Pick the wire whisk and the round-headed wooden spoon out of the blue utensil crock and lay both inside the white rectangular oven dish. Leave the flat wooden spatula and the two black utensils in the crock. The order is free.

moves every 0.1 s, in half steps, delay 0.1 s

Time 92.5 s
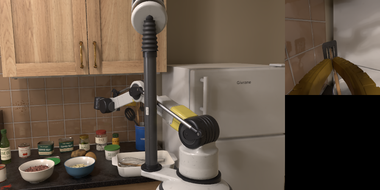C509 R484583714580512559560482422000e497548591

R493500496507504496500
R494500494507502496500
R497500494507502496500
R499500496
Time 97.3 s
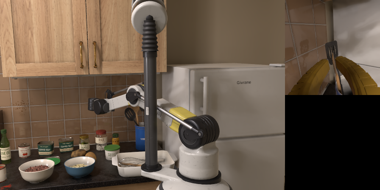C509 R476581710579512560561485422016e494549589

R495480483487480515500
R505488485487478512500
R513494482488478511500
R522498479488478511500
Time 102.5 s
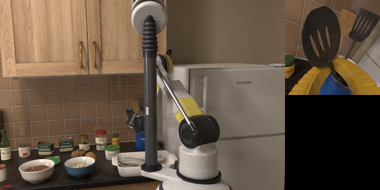C509 R486612700501528596583447515000e517516582

hold
hold
hold
hold
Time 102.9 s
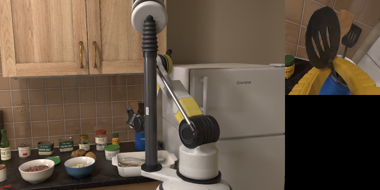C509 R486612700501528596583447515000e517516582

R499502499500500500521
hold
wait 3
R499500499
hold
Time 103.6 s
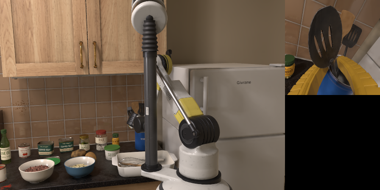C509 R486612699501528596583447515028e517516582

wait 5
R500500500500500500540
R500500500500500500540
R500500500500500500540
R500500500500500500540
R500500500500500500540
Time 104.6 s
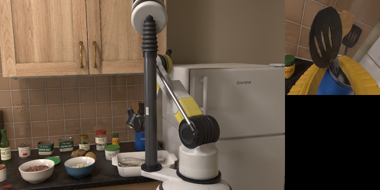C509 R486612699501528596583447515054e517516582

R500500500500500500540
R500500500500500500528
hold
hold
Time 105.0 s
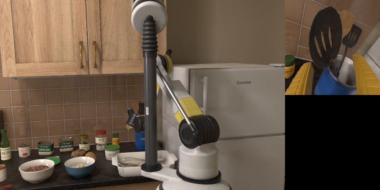C509 R486612699501528596583447515097e517516582

hold
R502498493499500501500
R505496482
R516494471494500506500
R533494465491500511500
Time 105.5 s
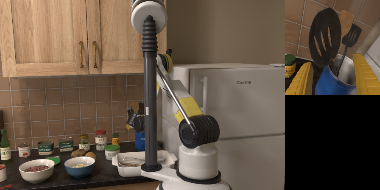C509 R486611698500529596584447516097e517515581

R549494467487500515500
R554496473485500517500
R554494482484502518500
R550490491485502519500
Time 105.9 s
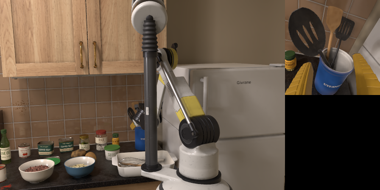C509 R495610691497537593588457519097e524508577

R545486501485504519500
R538486511487504521500
R531486521488506520500
R523486530490508521500
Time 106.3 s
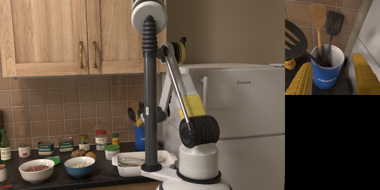C509 R504608691494545589594473521097e532502572

R516490537491510520500
R509492544492512518500
R503496547492512518500
R499496551492512518500
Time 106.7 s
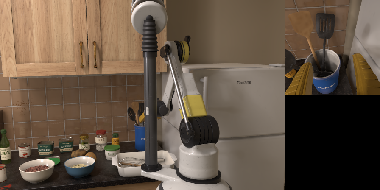C509 R508605699493551586598490515097e535502573

R497498549492512518500
R499498548492510518500
R502498540495508515500
R503498530497506511500
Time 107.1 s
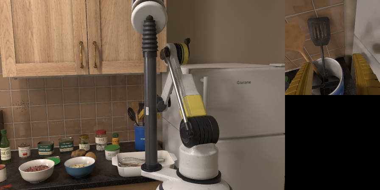C509 R508605708493555583600502508097e536504576

R502498517498502507500
R500500508498500504500
hold
R500500500
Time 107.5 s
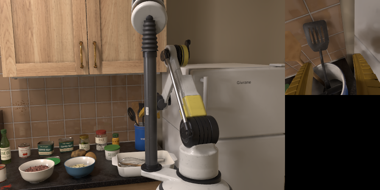C509 R508605713491556582600508505097e536505578

hold
R501502504
R501510513
R501514521500502500500
R501516524
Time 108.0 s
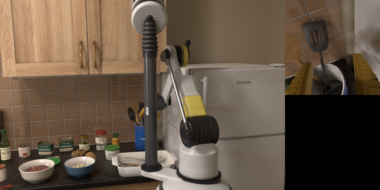C509 R509606714491556582600508505097e536506579

R499516523
R501514521
R499514523
R498516524
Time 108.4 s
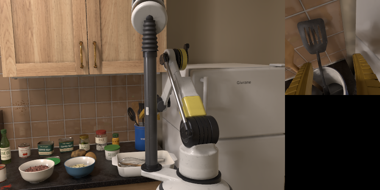C509 R509609719492556582600508504097e535510583

R497516523
R495514521
R494512520
R494512517
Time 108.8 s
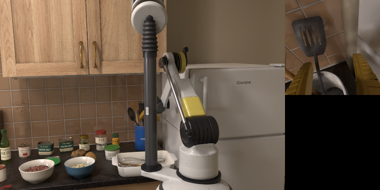C509 R508612724492556582600508504097e535514587

R497510514
R503508511
R507506507
R510504502
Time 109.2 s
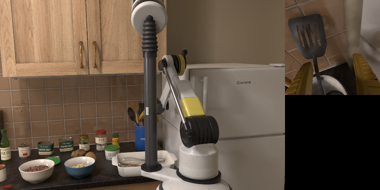C509 R508614727492556582600508504097e534517590

R513500499
R514500498
R514500498
R514500498
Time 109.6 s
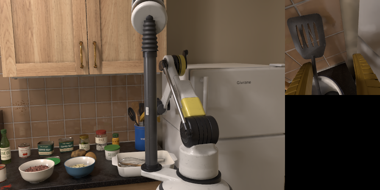C509 R510615727492556582600508504097e536517590

R514500498
R514500498
R513500499
R511500497
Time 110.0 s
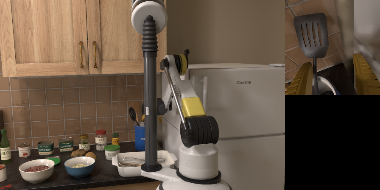C509 R513615726492556583600508504097e537516590

R511498495
R506494492
R502486484
R499478476
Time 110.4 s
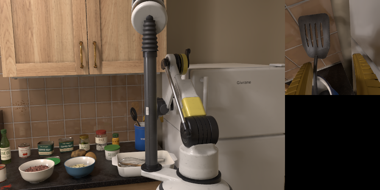C509 R515614725492556583600508504097e538515589

R496468482500500503500
R493460496498500507500
R490456512498500510500
R487456524497500511500
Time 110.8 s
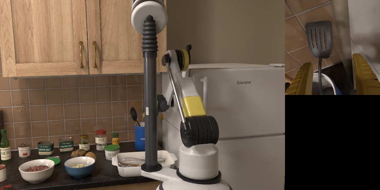C509 R514608722491556582599511504097e538510584

R487458529498498513500
R488458531498498513500
R489462527498498510500
R491468522500498508500
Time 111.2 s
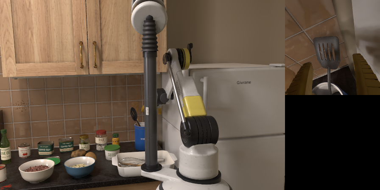C509 R512599728485557581598519504097e539509583

R494480514
R498492507501500504500
hold
hold
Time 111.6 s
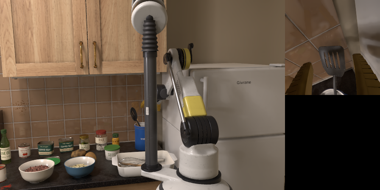C509 R510594731483557580597523505097e540509584

R500496492500500500485
R503492480500502500500
R509486463499506501500
R515482449497510503500
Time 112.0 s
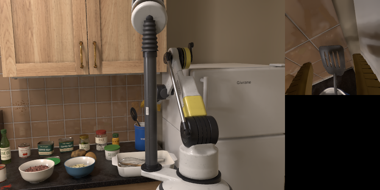C509 R511593728483557581597524504097e540506580

R518478441497516506500
R521476438496522510500
R518478441494524514500
R511484451492522518500
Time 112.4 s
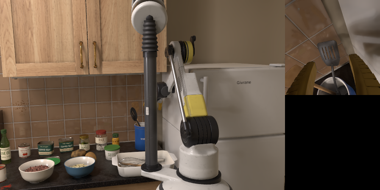C509 R514589717489558581596528493082e541500572

R502488459492518521500
R497490462492516524500
R494490464492514524500
R491492467492514524500
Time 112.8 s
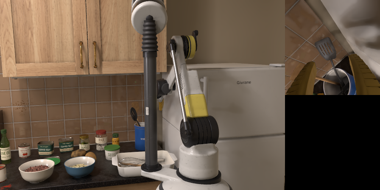C509 R515586708491560580589541479082e542495564

R491494470492514524500
R491494473492514524500
R492494472492516524500
R494494473492516524500
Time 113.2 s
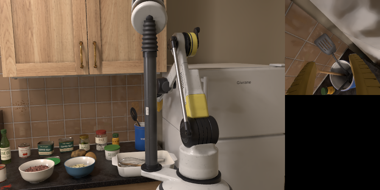C509 R513584701488562577576556466082e543492558

R492494474492514524500
R494494476492514524500
R494496476491514522500
R491496476492516524500
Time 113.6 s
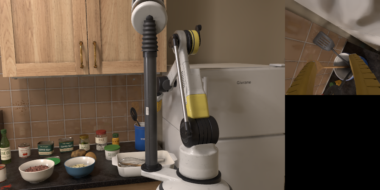C509 R512583695486564575561566455082e544490554

R488496476492514524500
R486496477492514524500
R485496478491512525500
R484498480491512525500
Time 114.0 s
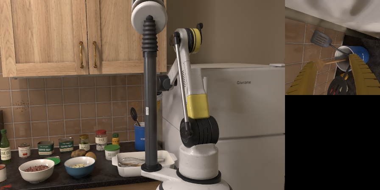C509 R510582691483565574546572447082e544489551

R482500481491510525500
R481500480491510525500
R482498481491510525500
R481498483491512525500
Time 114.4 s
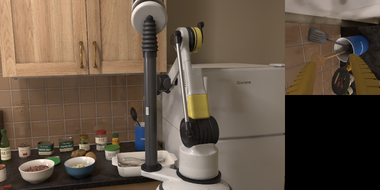C509 R506582687477566571528575439082e545489548

R481500483491512525500
R481502483489512524500
R483502483489512524500
R483500483488512525500
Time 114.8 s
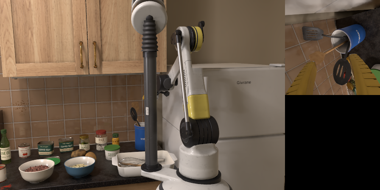C509 R502582683471566569508574433082e545488546

R483500485489512524500
R483502485489512524500
R483504485489514524500
R482504487489514524500
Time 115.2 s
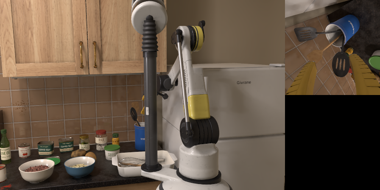C509 R498582680466566567489568428082e545488545

R480506488489512524500
R480508491488512522500
R479510495488512522500
R476514498490512521500
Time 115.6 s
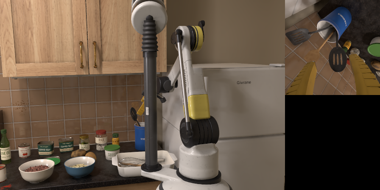C509 R495583677461565566471559425082e545488545

R474518505491510517500
R474520511493508515500
R480520514
R488516514498502504500
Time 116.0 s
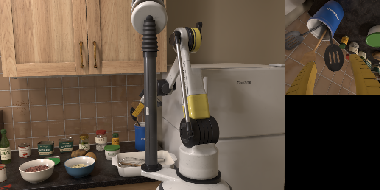C509 R489587678458563565458549424082e543489550

R494510508
hold
hold
hold
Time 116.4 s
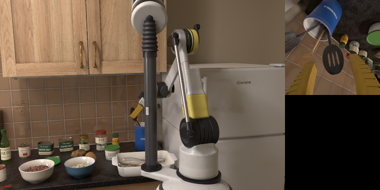C509 R488589680457563565456548424082e542490553

R494508508
R488516517501498499500
R484522521
R485520519501498499500
R485520519501498499500
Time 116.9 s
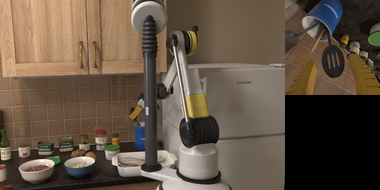C509 R486592683457563565457549424082e540492557

R485520519501498499500
R487520518
R490516515
R494508508
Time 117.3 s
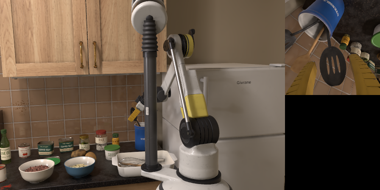C509 R483596687457563565458550424082e538495562

hold
R500500500
hold
R500500500500500500474
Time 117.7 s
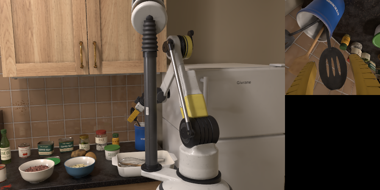C509 R482597688457563565458550424082e537496564

R500500500
hold
hold
hold
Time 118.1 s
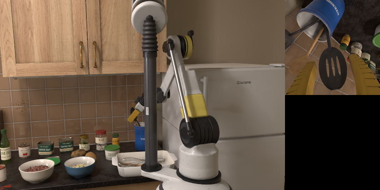C509 R482597688457563565458550424076e537496564

hold
hold
hold
R501498499499500501490
R503496500500502503500
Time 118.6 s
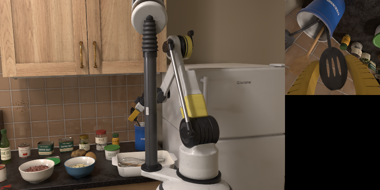C509 R482597688457562565458550424062e537496564

R506494500500504503500
R506494500498504504500
R510490502498506507500
R516486502500510511500
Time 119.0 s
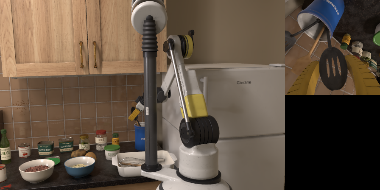C509 R484596688456561566454548425062e538495563

R517484500500510511500
R517484500500510511500
R518486502500512511500
R518488502500512511500
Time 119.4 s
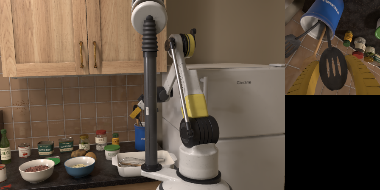C509 R487593688456559568446543428062e540494561

R517488503500512511500
R517488503500512511500
R515490505498512510500
R514490503498512510500
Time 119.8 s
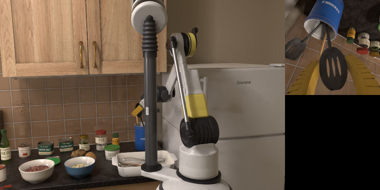C509 R490591689458555572436538433062e541493560

R514490503498512510500
R515492505498512510500
R514494506498514510500
R511494506498514510500
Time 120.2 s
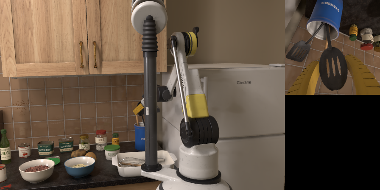C509 R493589690460554574428532438062e542493559

R510494507498514510500
R510494507498514507500
R510496507498514507500
R508496509497514508500
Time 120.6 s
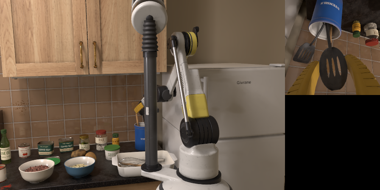C509 R495588691464552577420526446062e542492558

R511496509497514508500
R511496509498514507500
R511496509498514507500
R511496509496514507500
